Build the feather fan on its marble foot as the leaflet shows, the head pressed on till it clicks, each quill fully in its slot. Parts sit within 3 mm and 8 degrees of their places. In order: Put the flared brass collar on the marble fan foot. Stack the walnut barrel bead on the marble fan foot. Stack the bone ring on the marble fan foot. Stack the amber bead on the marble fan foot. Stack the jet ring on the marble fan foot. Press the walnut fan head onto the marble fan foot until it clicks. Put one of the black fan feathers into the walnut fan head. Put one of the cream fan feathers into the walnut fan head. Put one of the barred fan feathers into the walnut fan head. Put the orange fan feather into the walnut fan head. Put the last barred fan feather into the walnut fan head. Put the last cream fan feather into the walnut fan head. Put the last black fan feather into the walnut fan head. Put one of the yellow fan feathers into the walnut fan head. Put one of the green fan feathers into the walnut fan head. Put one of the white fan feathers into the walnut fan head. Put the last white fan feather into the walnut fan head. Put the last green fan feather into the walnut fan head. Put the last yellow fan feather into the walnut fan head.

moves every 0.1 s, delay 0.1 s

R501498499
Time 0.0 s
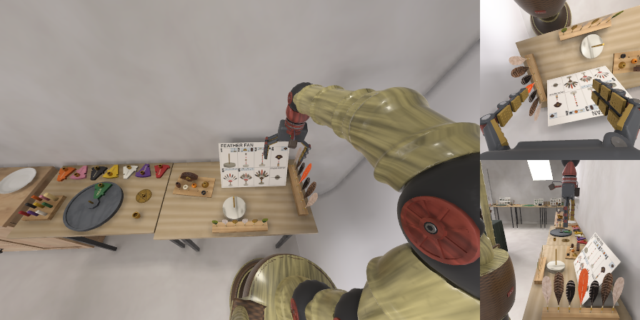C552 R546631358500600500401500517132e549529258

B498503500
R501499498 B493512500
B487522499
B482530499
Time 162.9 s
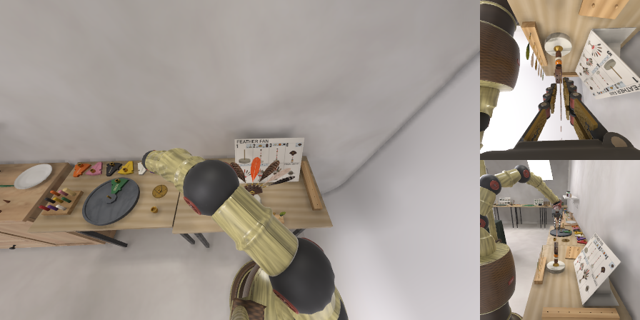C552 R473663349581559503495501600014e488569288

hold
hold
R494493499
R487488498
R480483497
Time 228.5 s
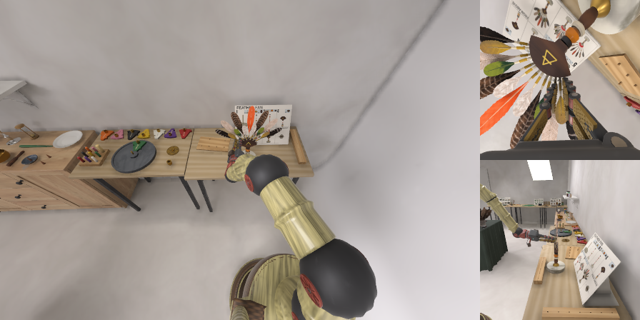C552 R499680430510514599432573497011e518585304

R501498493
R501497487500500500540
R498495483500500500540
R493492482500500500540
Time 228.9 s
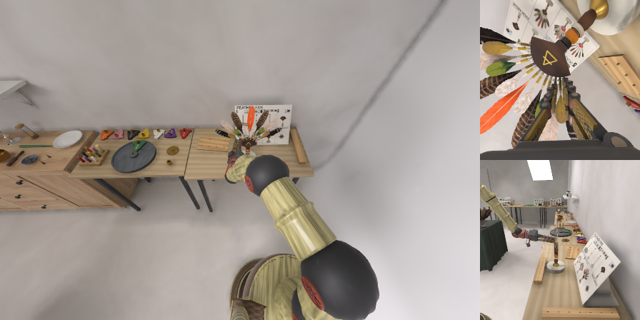C552 R499679426510514599432573497011e518583302

R485488479500500500540
R479484475500500500540
R476481473501500500540
R477481475500500500540
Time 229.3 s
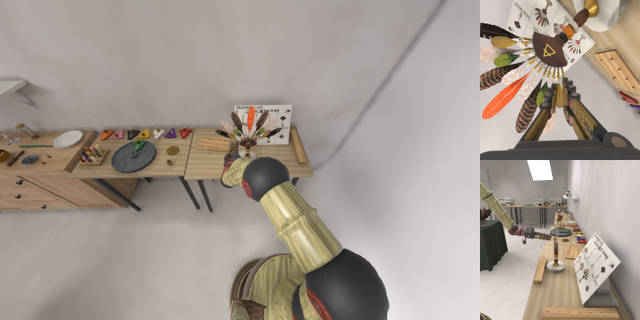C552 R492675417510514599432573496011e515578295

R483485482500500500540
R489489489500501500540
R496496494500501500540
R499497498500500500540
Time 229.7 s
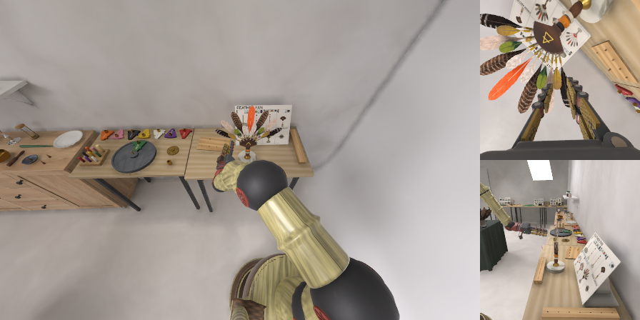C552 R485670411510514598432573497041e513575292

R501497499501499500535
hold
hold
hold
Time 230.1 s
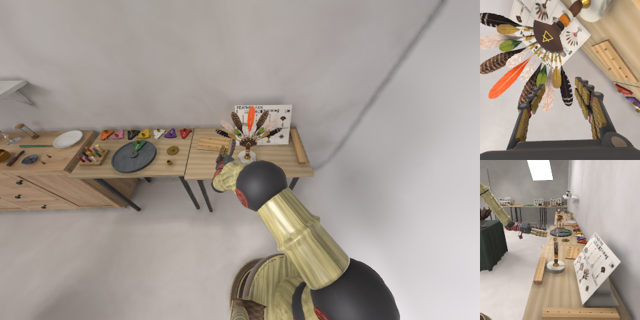C552 R485670411510513599432573497077e513575292

hold
hold
hold
hold
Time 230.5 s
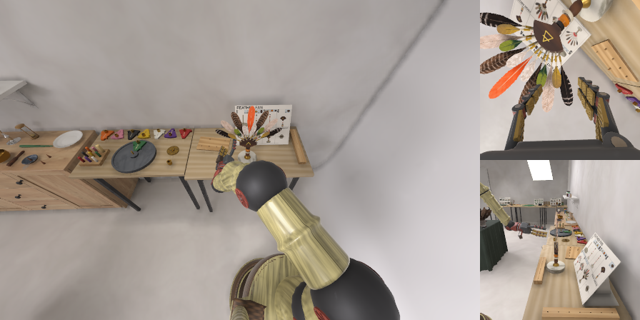C552 R485670411510513599432573497080e513575292

hold
hold
hold
hold
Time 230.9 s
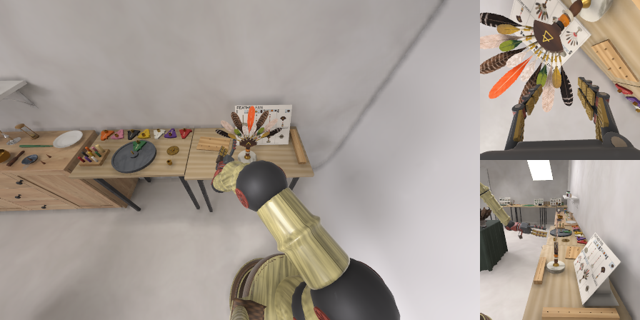C552 R485670411510513599432573497080e513575292

done
